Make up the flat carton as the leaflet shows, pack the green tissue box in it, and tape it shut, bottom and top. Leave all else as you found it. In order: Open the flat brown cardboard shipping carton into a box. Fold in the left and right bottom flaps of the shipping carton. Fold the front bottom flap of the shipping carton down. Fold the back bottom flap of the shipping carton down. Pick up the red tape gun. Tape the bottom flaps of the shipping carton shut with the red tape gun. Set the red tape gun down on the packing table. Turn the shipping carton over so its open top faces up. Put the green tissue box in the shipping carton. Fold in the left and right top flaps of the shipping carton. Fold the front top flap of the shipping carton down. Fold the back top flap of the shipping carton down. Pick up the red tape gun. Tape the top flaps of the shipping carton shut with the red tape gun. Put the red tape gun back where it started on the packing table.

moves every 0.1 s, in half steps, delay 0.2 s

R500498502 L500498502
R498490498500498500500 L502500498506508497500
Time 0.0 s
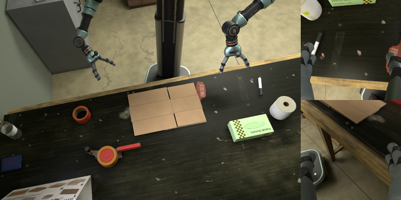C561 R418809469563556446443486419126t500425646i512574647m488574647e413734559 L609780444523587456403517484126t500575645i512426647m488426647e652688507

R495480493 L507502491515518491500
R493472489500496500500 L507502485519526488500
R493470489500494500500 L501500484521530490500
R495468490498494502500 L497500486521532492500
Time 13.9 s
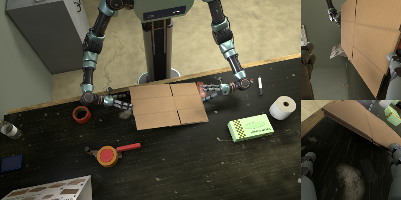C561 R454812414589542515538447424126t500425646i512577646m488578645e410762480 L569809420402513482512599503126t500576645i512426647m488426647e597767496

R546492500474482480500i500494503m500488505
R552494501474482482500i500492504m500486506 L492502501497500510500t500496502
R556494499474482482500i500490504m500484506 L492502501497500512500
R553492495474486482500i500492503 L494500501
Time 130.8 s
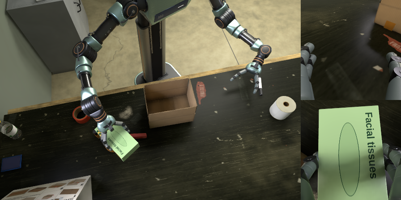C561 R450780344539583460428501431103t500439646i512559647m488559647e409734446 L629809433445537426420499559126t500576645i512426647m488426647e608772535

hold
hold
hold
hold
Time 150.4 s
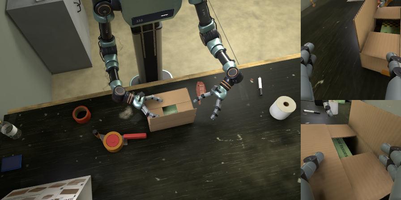C561 R500799394592529475480479404104t500440646i512561646m488561646e428778486 L563792388432546443447524581126t500575645i512426647m488426647e579771497

Rt500498500
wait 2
Rt500498500
L498500498
Rt500497500
hold
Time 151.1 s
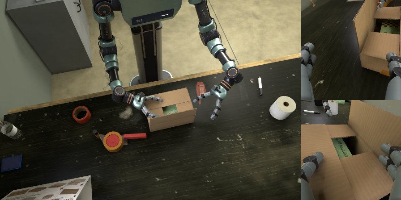C561 R500799394592529475480480404105t500439646i512561646m488561646e428778486 L563792388433546443447524581126t500575645i512426647m488426647e579771497

hold
R483480513499500506500t500489499i500507500m500507500
R470446523508500505500t500484499i500509501m500510501
R465418529510500503500t500484499i500509501m500509501
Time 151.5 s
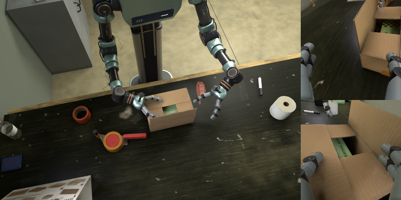C561 R499799394592530475480481404108t500438646i512563646m488562646e426778486 L563792388432546443447524581126t500575645i512426647m488426647e579771497

R461420529510500501500t500493500i500507500m500507500 L496496504500502500500
R436444516 L489500509504508504500
R407478504502498498500t500502501 L481504510507514507500
R394500494t500502500 L477508512509518509500
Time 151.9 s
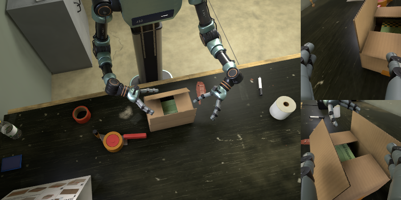C561 R490784399591533477480488403126t500423645i512574647m488573647e412775487 L562792388431546445449523583126t500575645i512426647m488426647e579771497

R398508495502500500500 L475508512509520509500
R419520505504500500500 L477508514509520511500
R445536513506500501500 L481506514507518511500
R476554524508500501500 L483508514507518509500
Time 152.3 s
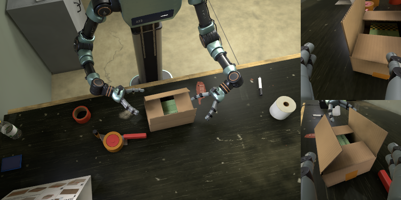C561 R470786399592534479481490402126t500425646i512574647m488574647e388763486 L557794391421544458460514591126t500575645i512426647m488426647e578769491

R499570530512498503500 L481508514509520509500
R523576532512498503500 L479508514509520509500
R543578532512498503500 L477508512509518509500
R564570528 L477508514509518509500
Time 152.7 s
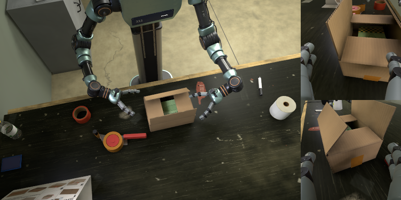C561 R469800404591536482482497402126t500425645i512574647m488574647e393766490 L552796394413541472472506596126t500575645i512426647m488426647e577767485

R574554521504500502500 L481506514509518509500
R551530515 L489502509505512507500
hold
hold
